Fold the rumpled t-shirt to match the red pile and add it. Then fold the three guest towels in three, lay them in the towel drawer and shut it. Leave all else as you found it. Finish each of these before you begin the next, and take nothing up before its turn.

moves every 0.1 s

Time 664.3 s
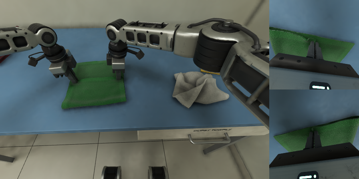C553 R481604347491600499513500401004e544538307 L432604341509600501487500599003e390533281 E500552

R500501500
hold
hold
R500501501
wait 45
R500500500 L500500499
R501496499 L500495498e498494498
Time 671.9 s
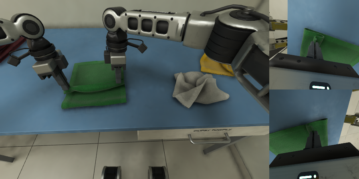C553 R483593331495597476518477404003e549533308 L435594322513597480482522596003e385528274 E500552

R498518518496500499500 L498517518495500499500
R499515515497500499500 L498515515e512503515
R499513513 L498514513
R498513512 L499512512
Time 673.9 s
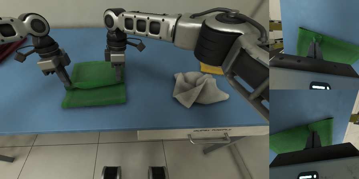C552 R483593335495597477516478404003e545533307 L434593326512597480484522596003e387527278 E500552

R501473478501502500500 L499473481500501500500
R501478475 L501479478498502500500
R501481474498501500500 L501482477498502500500
R501481474497501500500e511489500 L500482477498502500500
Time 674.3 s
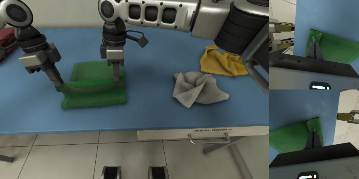C553 R483582324494597478514479403003e553527308 L434582317512597480486522597003e383524271 E500552

R501481475497502499500e510488499 L501481477
R501483475e509490499 L501482477498501500500
R501488473497502500500e510493499 L500488477497502500500
R501493472497502500500e507498500 L501494477497503499500
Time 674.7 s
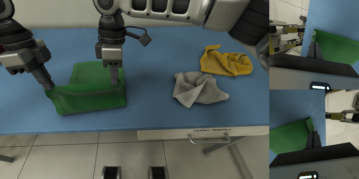C553 R484575312494597475511476404003e557522308 L434575307511597477488524596003e380523265 E500552

R501496472497502500500e506500500 L501497476496502499500
R501497472496502500500e505500500 L501496476496502500500
R501497473496502500500e504500500 L501496476497503500500
R501497472496502500500e504500500 L501497475497502500500
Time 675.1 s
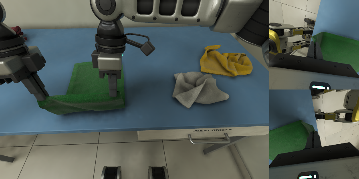C553 R485574300493595470508471405003e560523308 L435574296511595472492529595003e378523260 E500552

R501499468496502499500e503502500 L500499471496501500500
R501501464496501500500e503503500 L501501467495502499500
R501503463495501500500e503504500 L501503465495502499500
R502503466495501500500e501504500 L501503467495501500500
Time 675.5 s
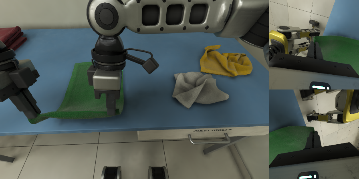C553 R485574285493593465506465406003e561523308 L436574282511593466495535594003e375525253 E500552

R501501479e500501500 L501501480
R500500493 L500500494
hold
hold
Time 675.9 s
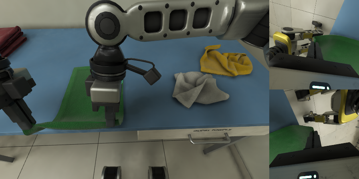C553 R486574279493593463505463407003e561523308 L436574276511592463495537593003e374525251 E500552

hold
hold
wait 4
R499498512502500500500 L499498511502500500500
R498497523503500500500 L498497523503500500500
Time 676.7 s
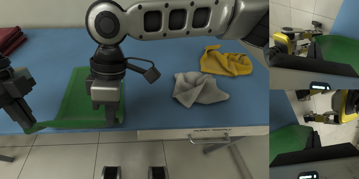C552 R486574281493593464505464407003e561523308 L436574279511593465495536593003e374525252 E500552

R498496527504499500500 L498496527504500500500
R498497527504499500500 L498497525504499500500
R499501525503500500500 L498501524503499500500
R499504525 L499505524
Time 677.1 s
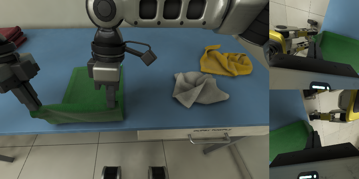C553 R485573293493595468506469405003e561523308 L435573290511595469494531595003e376524257 E500552

R499506525 L499506524e506496514
R498507524500499500500 L498507524
R498513525e491505501 L498512525500499500500
R498519527499499500500e490508501 L498518526499499500500
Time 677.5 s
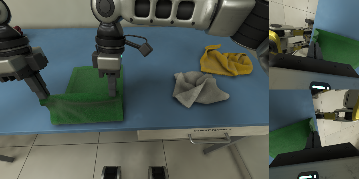C553 R484577304493595468507469405003e558525308 L434577301511594469493532595003e379523264 E500552

R498521528498499500500 L498521527498499500500
R498521527498500500500 L499522526498499500500
R499522523498500500500 L498522523498500500500
R499522520498500500500 L498522519498500500500
